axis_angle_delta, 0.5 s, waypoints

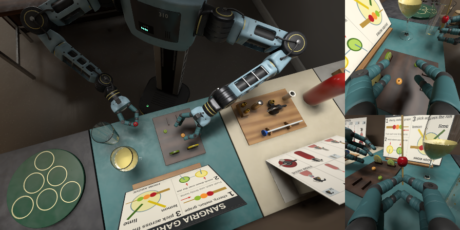R 479 36 88, 48 82 -31, 86 -50 0, 0, tips 18 -6 130, 19 7 130, -19 2 128, -19 -8 129. L 436 248 104, 63 -47 -62, -58 -82 2, 52, tips 19 34 131, 19 -34 131, -19 -34 131, -19 34 131. Camera 620 229 795, -32 -7 -95, -34 94 5

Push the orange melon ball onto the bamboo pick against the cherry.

right position: 0.1 0.0 -0.1; rotation: 0.93 0.32 -0.20 0.1; thumb: 0.0 2.3 -1.4; index: -0.1 -4.0 -3.6; middle: 0.0 -3.1 -2.7; ring: 0.0 3.4 -2.6
left position: 0.1 1.0 -2.7; rotation: 0.63 -0.60 0.49 1.7; gripper: 5.1; thumb: 0.0 0.0 0.0; index: 0.0 0.1 0.0; middle: 0.0 0.0 0.0; ring: 0.0 0.0 0.0
